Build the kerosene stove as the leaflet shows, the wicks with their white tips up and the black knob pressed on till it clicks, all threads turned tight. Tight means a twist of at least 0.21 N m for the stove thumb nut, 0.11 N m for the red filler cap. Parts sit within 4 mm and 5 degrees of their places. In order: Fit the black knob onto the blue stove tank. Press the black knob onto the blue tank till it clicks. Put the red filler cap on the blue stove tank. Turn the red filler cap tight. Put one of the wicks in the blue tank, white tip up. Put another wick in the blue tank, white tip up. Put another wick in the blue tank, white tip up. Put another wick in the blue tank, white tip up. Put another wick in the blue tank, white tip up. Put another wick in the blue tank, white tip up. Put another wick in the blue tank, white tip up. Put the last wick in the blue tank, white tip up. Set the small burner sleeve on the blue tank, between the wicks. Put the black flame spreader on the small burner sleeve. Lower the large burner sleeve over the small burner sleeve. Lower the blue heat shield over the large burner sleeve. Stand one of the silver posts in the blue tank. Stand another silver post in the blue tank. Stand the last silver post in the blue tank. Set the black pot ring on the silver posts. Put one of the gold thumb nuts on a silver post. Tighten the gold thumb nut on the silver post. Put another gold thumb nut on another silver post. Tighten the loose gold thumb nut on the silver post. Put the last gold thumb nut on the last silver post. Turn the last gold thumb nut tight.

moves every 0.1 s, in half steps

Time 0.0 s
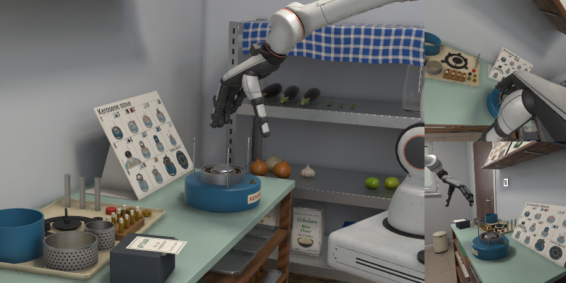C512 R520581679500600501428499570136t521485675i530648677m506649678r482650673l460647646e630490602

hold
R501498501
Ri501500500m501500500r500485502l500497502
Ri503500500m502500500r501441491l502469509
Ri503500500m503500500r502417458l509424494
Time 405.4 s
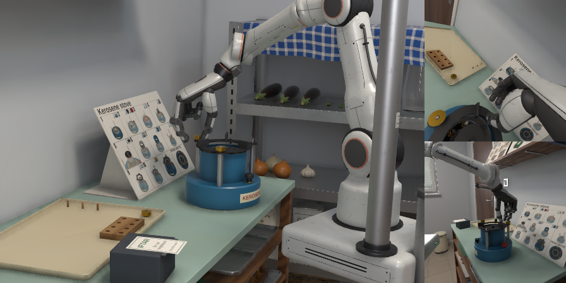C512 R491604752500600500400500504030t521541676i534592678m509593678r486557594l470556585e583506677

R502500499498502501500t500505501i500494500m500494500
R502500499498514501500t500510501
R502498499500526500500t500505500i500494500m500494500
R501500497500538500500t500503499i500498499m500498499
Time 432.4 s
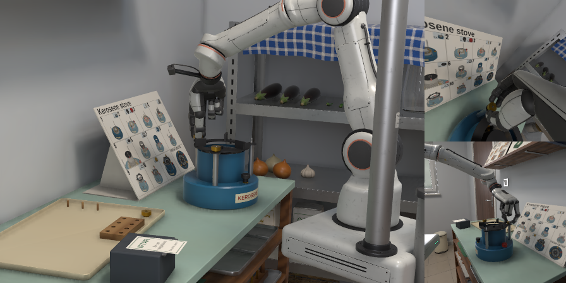C512 R494604764500600500489500599022t525545676i534589678m508586676r486561579l469560572e580505671

Rt499494500i500505500m500506501r500498505l501498505
R502498499t497493500m501506501l500498504
Rt496493500m501505501r500497509l501497508
R504496498t497498500i500499500m501501501l500500505
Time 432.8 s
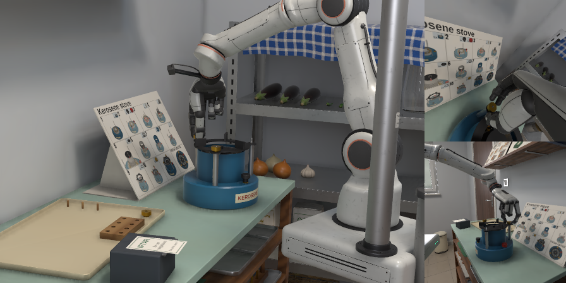C512 R494604764500600500490500599034t523538676i534594678m509592677r486558585l469557577e580505671

R504480498t499502500m500500501r500499507l500501504
R501464497r500500503l500500502
R494452487r500500503l500500502
R489454474t500501500r500500502l501499502
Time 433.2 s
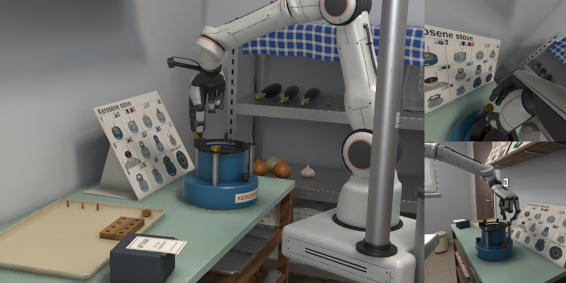C512 R493598763500600500490500599032t522540676i534592678m509592678r486557592l469557582e581505670

R482472460500494500500
R475496450500488500500l501499501
R472510449498478501500l501499501
R477516453498468501500
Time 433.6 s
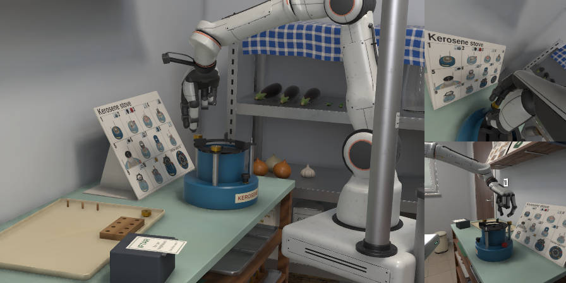C512 R488596753500600501481499598031t522540676i534592678m509592678r486557593l470556583e583504666

R480518459499464503500l500499501
R482518464499464503500
R483518466497464504500
R485520465497464504500
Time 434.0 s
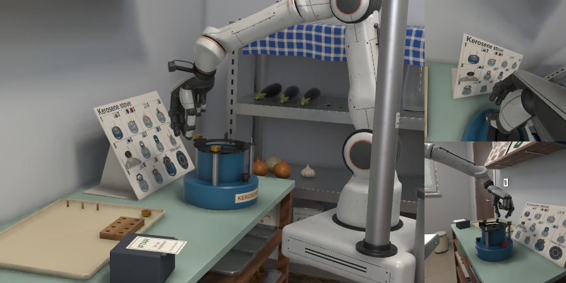C512 R483600744500600500454500589031t522540676i534592678m509592678r486557593l469555584e586503664

R484520468499462503500
R485518470499462503500
R486516471497464504500
R486518471497464504500
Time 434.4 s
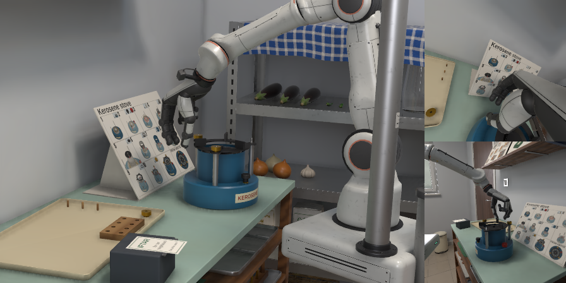C512 R479605737500600500431500572031t522540676i534592678m509592678r486557593l469555584e587503664

R486516471497464504500
R486518471497464504500
R486516471497464504500
R485516470497462504500
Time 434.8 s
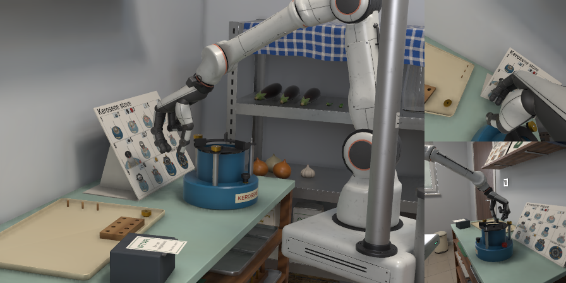C512 R475609730499600499414500551031t522540676i534592678m509592678r486557593l469555584e586503665

R484516472497464504500
R484518472497464504500
R484518472496464504500
R486518471495464503500
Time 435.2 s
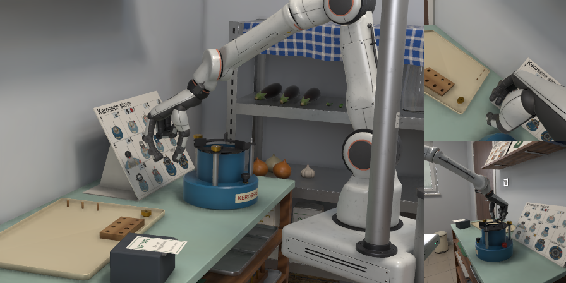C512 R472613723500600498403500525031t522540676i534592678m509592678r486557593l469555584e582504668

R483518470496464502500
R483518470497464504500
R485522470497462504500
R485522470496464502500
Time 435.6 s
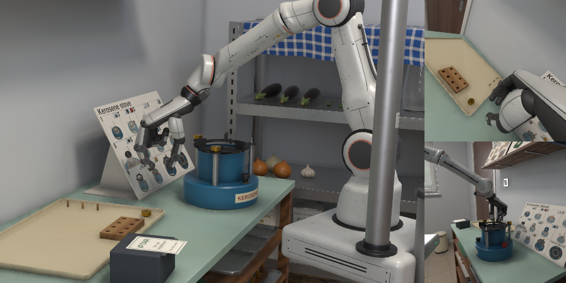C512 R468618716500600497400500497031t522540676i534592678m509592678r486557593l469555584e576506672

R482526469496464502500
R482530469498464501500
R481536467498466501500
R481540467496470502500
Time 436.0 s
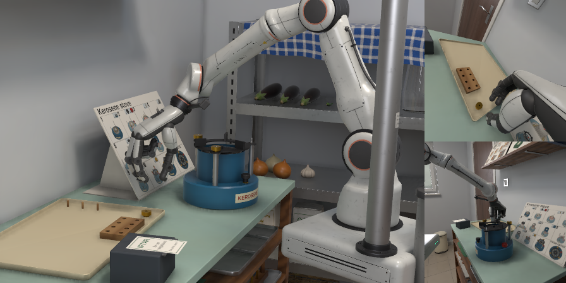C512 R464625709502600496405501470031t522540676i534592678m509592678r486557593l469555584e568510677

R484552468498482501500
R487556473
R493548481
R499534494
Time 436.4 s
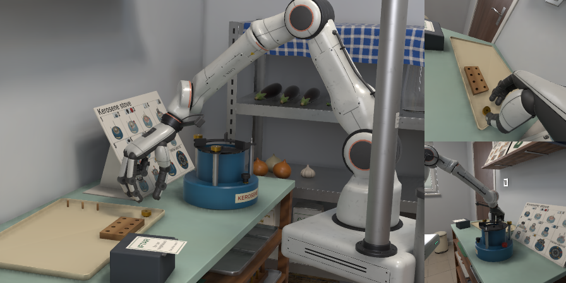C512 R460636703503600496408501462031t522540676i534592678m509592678r486557593l469555584e561514679

R503516501499500503500
hold
hold
hold
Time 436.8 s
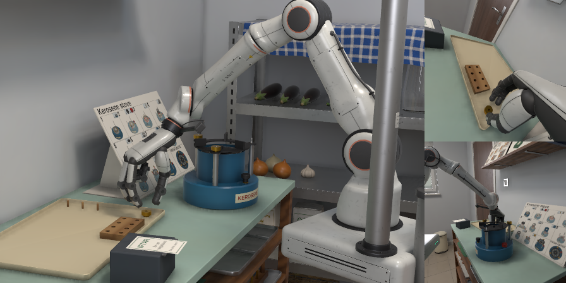C512 R460639703502600495408500462031t522540676i534592678m509592678r486557593l469555584e560514680

R502498499
hold
R504504498
R504518500
R504526500
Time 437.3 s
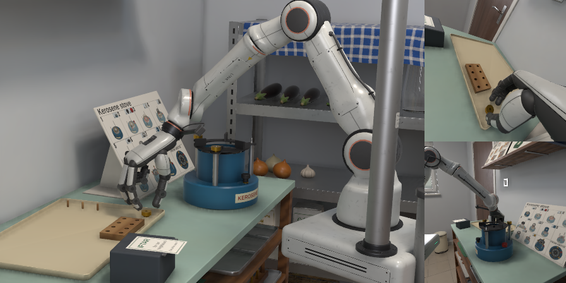C512 R460642703502600495408500462031t522540676i534592678m509592678r486557593l469555584e559515680

R504526500
R504516500
hold
R502498499
hold
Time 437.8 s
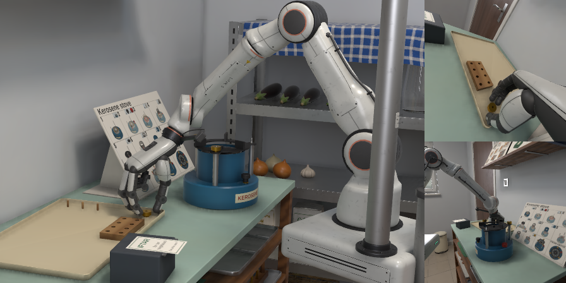C512 R461645703502600495408500462031t522540676i534592678m509592678r486557593l469555584e558516681

hold
R503500501
R503502501
R504502498
R504502498
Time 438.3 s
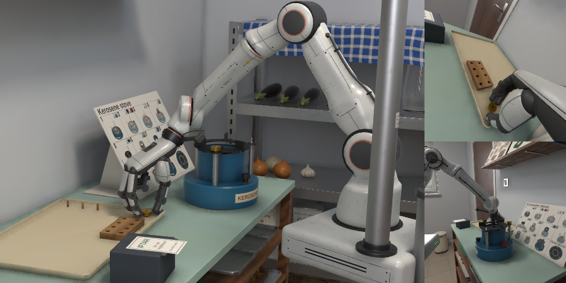C512 R461646703502600495408500462031t522540676i534592678m509592678r486557593l469555584e557517682

R502502499
hold
R503498501m500501500
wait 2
R504498498
hold
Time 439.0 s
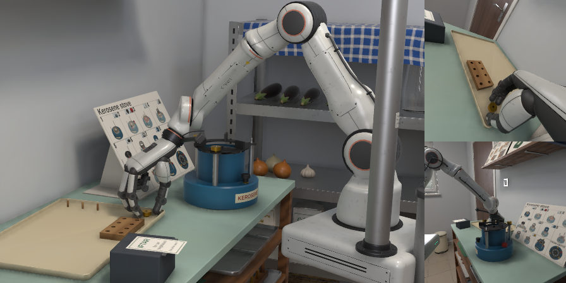C512 R461646703502600495408500462031t522540676i534592678m509593678r486557593l469555584e557517682

hold
Rt500504500i500497500m500496500
Ri500496500
Rt500504500m500495500
Rt500504500i500496500m500495500
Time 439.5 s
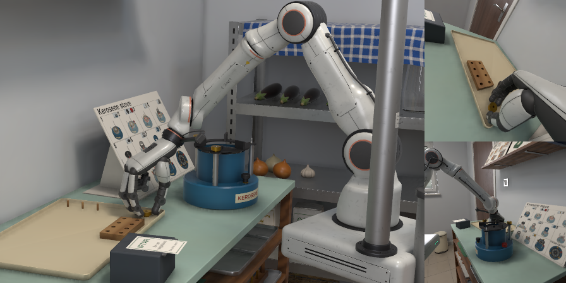C512 R461646703502600495408500462024t522544676i534589678m509589678r486557593l469555584e557517682

Ri500496500m500495500
Rt499499500i500496500m500501500
Rt500503499i499500500m500499499
Rt500508498i499499499m500497498r500500497l501501497
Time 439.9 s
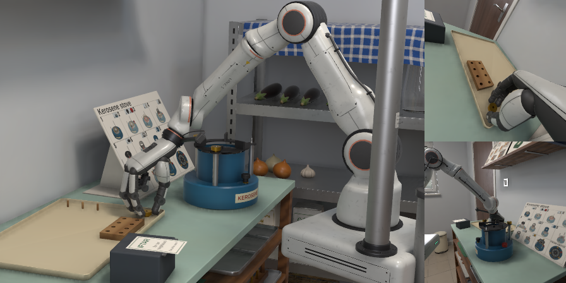C512 R461646703502600495408500462022t522544677i534586678m509588678r486557593l469555584e557517682

Rt501511497m500495498r500500496l501501496
Rt500507498m500496499r500500496
Ri500497500r500500496l501501496
Rr500500496
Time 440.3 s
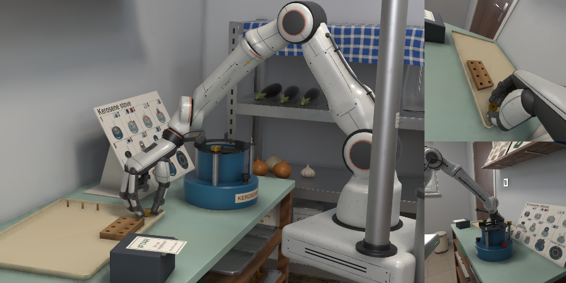C512 R461646703502600495408500462020t522546676i534587678m509587678r486557589l470557580e557517682

Ri499497499r500501496l501501497
Rt500507499r500501496l500501497
hold
Rm500496498r499501496l500501497
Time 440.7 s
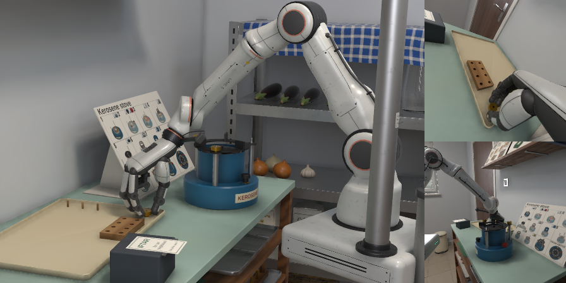C512 R461646703502600495408500462020t522546677i533586678m509587678r486558584l470558576e557517682

hold
R503498501r500501497l500501497
hold
Rt500507498r500502498
hold
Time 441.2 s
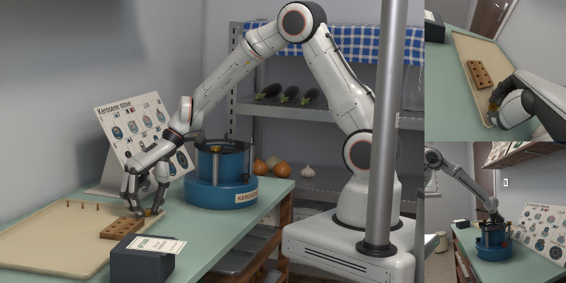C512 R461646703502600495408500462020t522546677i533586678m509587678r486560580l469559572e557517682

hold
R504480500500502500500
R504460500500504500500
R505434502500514500500m500495499r499501500
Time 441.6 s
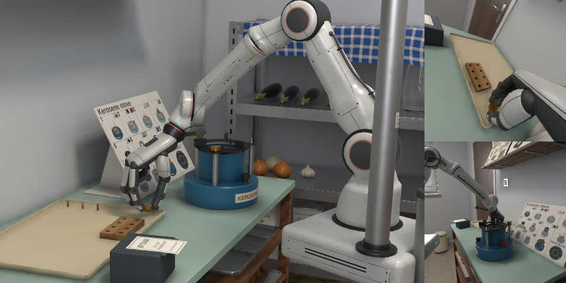C512 R461640703502600495406500465020t522546676i533586678m509587678r486560579l469559572e560515680

R509418504499524498500t500509497i500497499
R516408510500530500500t501510497m499494498
R526408516500534500500
R534410523501536497500i499496499
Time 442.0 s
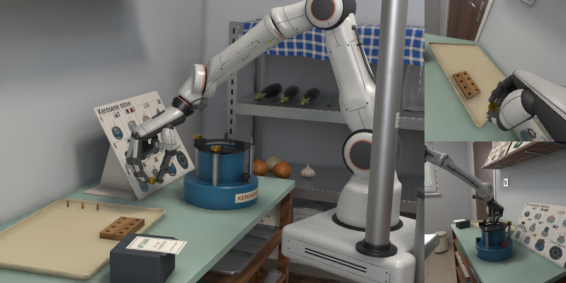C512 R465621706500600494401499489019t522547676i534586677m508587678r485561580l469559572e573507672

R540422527501536497500t500509498
R547432532501536497500
R551442535501536497500
R555450539501536497500
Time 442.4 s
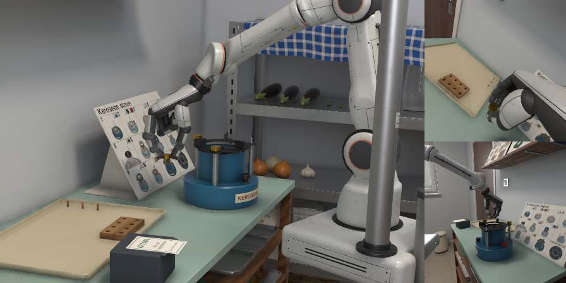C512 R475606713498600495401499517019t522546676i533586678m508587678r485561580l469559572e587503664

R559458542501536497500
R562466543501536497500
R562472543501536497500
R563476547501536497500
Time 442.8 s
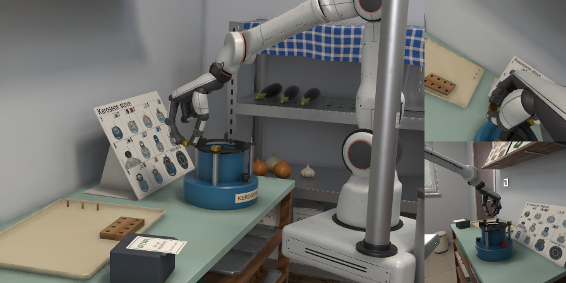C512 R488599722497600495410499544019t522546676i533586678m508587678r485561580l469559572e598501657

R565482546501536497500
R566486548502536495500
R566488548502536495500
R569488548501536497500
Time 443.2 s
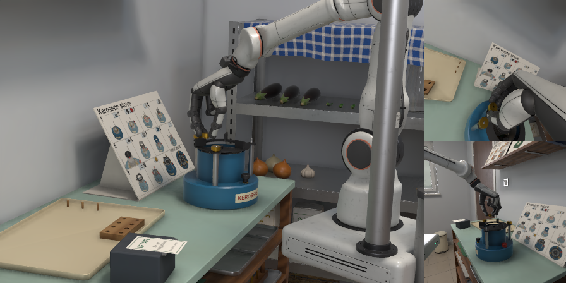C512 R502596733495600495426500567019t522546676i533586678m508587678r485561580l469559572e605502651

R570490550501536497500
R571490552502536495500
R573490553502536495500
R576488554503536496500
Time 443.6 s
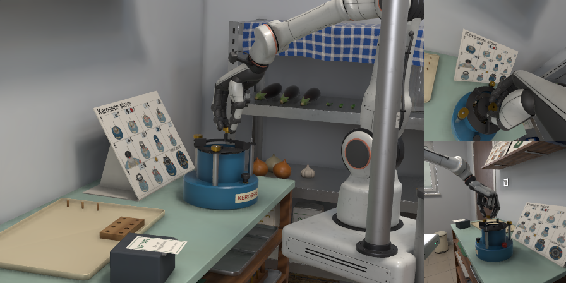C512 R517593744494600496447500585019t522546676i533586678m508587678r485561580l469559572e608502646

R579488557503536496500
R574494555500532496500
R564504548500526496500
R543516532502518495500
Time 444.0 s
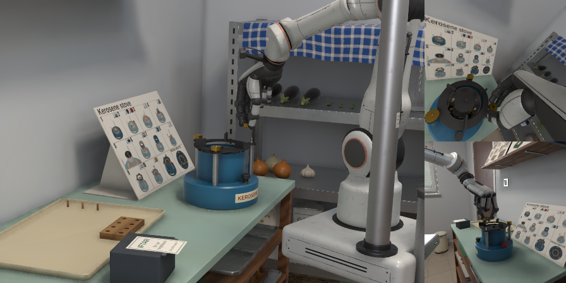C512 R532593755494600497467500594019t521546676i533586678m508587678r485561580l469559572e608503644

R521522516503510496500
R507514505
hold
R502500499
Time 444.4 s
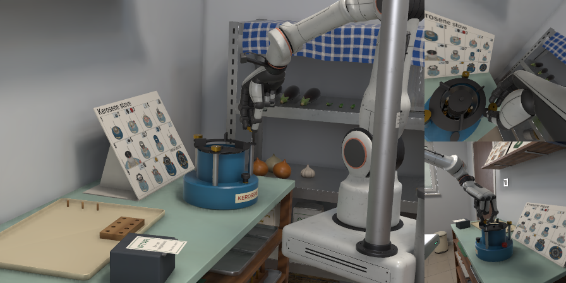C512 R533595756495600498470500595019t521546676i533586678m508587678r485561580l469559572e607502645

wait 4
R500500500
hold
hold
hold
R500502500
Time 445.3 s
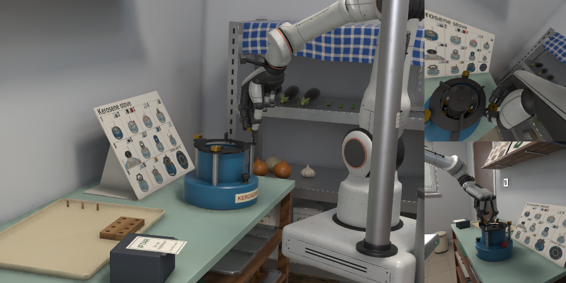C512 R533596756495600499469500595019t521546676i533586678m508587678r485561580l469559572e607502645

R502506499
R502508499
R502510499
R502510499
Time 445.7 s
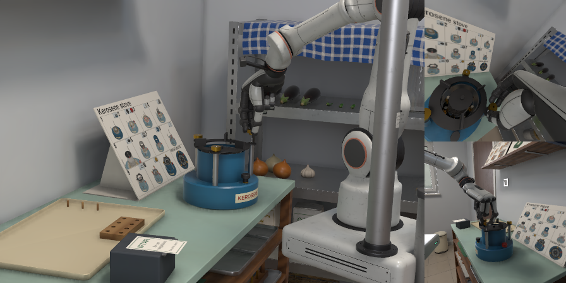C512 R533598756495600498469500595019t521546676i533586678m508587678r485561580l469559572e607502645

R502510499
R500510500
R500510500
R502508499
